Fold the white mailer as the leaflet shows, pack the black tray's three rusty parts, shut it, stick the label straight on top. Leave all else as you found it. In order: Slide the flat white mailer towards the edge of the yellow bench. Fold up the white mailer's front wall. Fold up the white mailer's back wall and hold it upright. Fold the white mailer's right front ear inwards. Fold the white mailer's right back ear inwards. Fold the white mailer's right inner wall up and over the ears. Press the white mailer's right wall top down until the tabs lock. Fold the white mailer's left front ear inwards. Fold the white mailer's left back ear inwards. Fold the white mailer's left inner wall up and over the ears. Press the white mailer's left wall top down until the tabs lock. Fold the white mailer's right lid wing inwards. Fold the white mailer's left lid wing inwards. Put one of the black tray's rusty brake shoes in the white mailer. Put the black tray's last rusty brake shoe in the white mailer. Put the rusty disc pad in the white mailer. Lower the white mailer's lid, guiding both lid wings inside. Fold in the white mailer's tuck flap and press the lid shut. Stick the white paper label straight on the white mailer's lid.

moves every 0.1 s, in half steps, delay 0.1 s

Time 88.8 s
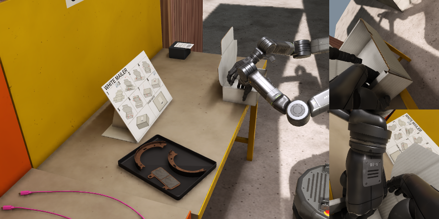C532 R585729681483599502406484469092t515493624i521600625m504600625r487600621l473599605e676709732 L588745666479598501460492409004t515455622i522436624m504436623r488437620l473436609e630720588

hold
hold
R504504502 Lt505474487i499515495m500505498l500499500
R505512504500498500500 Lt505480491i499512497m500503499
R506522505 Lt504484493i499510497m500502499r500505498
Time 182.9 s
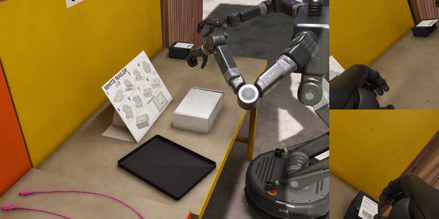C532 R546709813447582522425442532026t515526624i521567626m504568625r487568622l473570609e664669819 L533706693499597524573517434026t515474625i521433626m504433625r487432622l473431609e579707605

B510474500
B507483500
B503492500
hold
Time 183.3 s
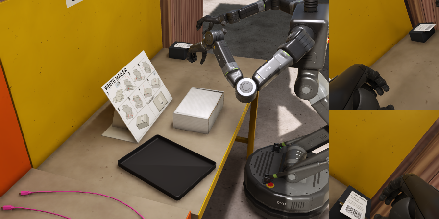C532 R546709825447582522425443532026t515526624i521567626m504568625r487568622l473570609e664669832 L533707706499597524573517434026t515474625i521433626m504433625r487432622l473431609e580707618

hold
hold
hold
hold
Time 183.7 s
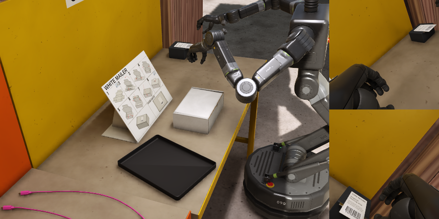C532 R546709825447582523425442532026t515526624i521567626m504568625r487568622l473570609e664669832 L533707705499597524573517434026t515474625i521433626m504433625r487432622l473431609e580707618

hold
hold
hold
hold
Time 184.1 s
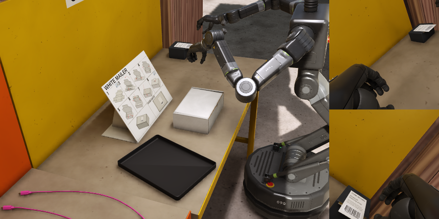C532 R546709825447582522425443532026t515526624i521567626m504568625r487568622l473570609e664669833 L533707706499597524573517434026t515474625i521433626m504433625r487432622l473431609e580707619

hold
R494536493508500517500
R487572485514502533500
R482602481518500543500e479614475
